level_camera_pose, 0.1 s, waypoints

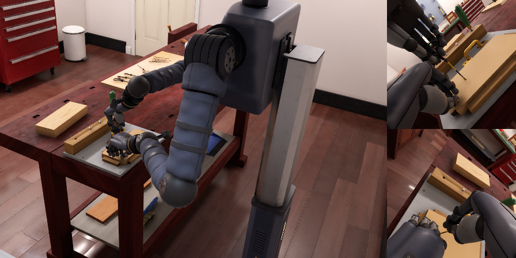R -224 739 1228, 6 100 -2, -84 6 53, 0, tips 11 45 122, 21 44 123, 5 52 125, -12 45 120, -27 49 109. L -202 811 1196, -26 92 28, 63 38 -68, 0, tips 16 -40 124, 21 -55 126, 4 -55 125, -12 -56 122, -28 -58 109. Base. Camera 848, 4 50 87, 100 -7 0
R444685557506600498416506553000t500500500i500500500m500500500r500500500l500500500 L450703549474592528563538432000t500500500i500500500m500500500r500500500l500500500 B500500500

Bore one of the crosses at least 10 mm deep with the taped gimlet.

R443684558506600500419505559000t500499500i500501500m500501500r500501500l500501500 L450705549475593527563537432018t500519503
